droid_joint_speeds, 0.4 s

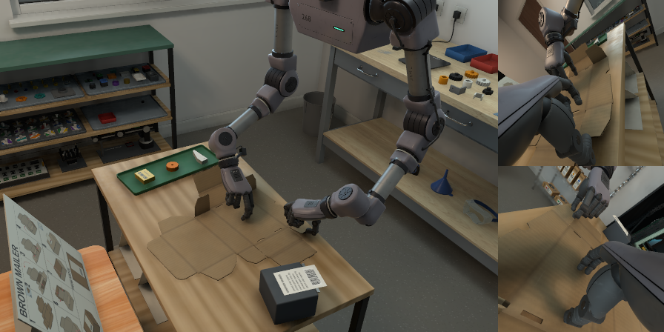R joints -8 -3 74 -140 63 71, 331 -40 798, 16 2 -99, 5 100 3, 72, tips 13 1 124, 24 87 126, 5 89 125, -11 40 66, -27 37 59. L joints -24 10 78 -103 53 69, 242 136 800, 11 -22 -97, -40 88 -24, 33, tips 14 -12 110, 24 -77 110, 5 -43 74, -11 -40 66, -27 -37 60. Torso joints 624. Base. Camera 1105 878 1742, -56 -63 -54, -77 64 4

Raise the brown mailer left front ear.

[0.00, 0.01, 0.00, 0.00, 0.00, 0.00, 0.41, 0.005, 0.007, 0.002, -0.001, 0.005, 0.001, 0.000, 0.000, 0.000, 0.000, 0.000, 0.000, 0.000, 0.000, 0.000, -0.07, -0.12, 0.42, -0.60, 0.08, 0.56, 0.73, 0.004, -0.007, -0.004, 0.000, 0.000, 0.000, 0.000, 0.000, 0.000, 0.000, 0.000, 0.000, 0.000, 0.000, 0.000, 0.000, 0.000, 0.000, 0.000]
